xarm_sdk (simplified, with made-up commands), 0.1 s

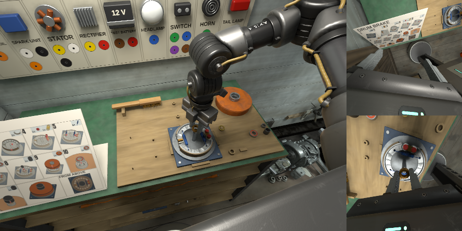R 437 -214 131, 0 0 -100, -91 -41 0, 26. L 373 342 496, 16 -15 -97, -55 -84 4, 110. Base. Head -18 50. Camera 123 -25 628, 61 -20 -77, -31 -95 0
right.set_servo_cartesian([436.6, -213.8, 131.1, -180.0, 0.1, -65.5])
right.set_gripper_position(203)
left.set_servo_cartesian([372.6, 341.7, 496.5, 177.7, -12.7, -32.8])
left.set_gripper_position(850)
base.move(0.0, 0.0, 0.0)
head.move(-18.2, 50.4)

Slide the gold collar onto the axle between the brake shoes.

right.set_servo_cartesian([436.7, -213.7, 117.0, -180.0, 0.1, -65.5])
right.set_gripper_position(4)
left.set_servo_cartesian([372.4, 342.2, 496.3, 177.7, -12.7, -32.8])
